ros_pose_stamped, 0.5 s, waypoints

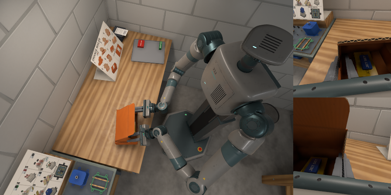R 565 -171 106, 91 -28 -30, -31 -95 -4, 2. L 612 39 125, 72 -19 -67, -21 -98 5, 22. Base. Camera 614 305 1329, -15 -40 -90, -96 28 4
right_pose: {position: {x: 0.5652, y: -0.1706, z: 0.1057}, orientation: {x: 0.794, y: -0.138, z: 0.587, w: 0.076}}
right_gripper: {position: 0.0023}
left_pose: {position: {x: 0.6123, y: 0.0389, z: 0.1251}, orientation: {x: 0.909, y: -0.084, z: 0.403, w: 0.065}}
left_gripper: {position: 0.0223}
base: {forward: 0.0000, left: 0.0000, turn_left: 0.000}

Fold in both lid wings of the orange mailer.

right_pose: {position: {x: 0.5655, y: -0.1701, z: 0.1058}, orientation: {x: 0.792, y: -0.138, z: 0.589, w: 0.077}}
right_gripper: {position: 0.0035}
left_pose: {position: {x: 0.5466, y: 0.0468, z: 0.2028}, orientation: {x: 0.898, y: -0.218, z: 0.383, w: 0.011}}
left_gripper: {position: 0.0175}
base: {forward: 0.0001, left: 0.0000, turn_left: 0.000}
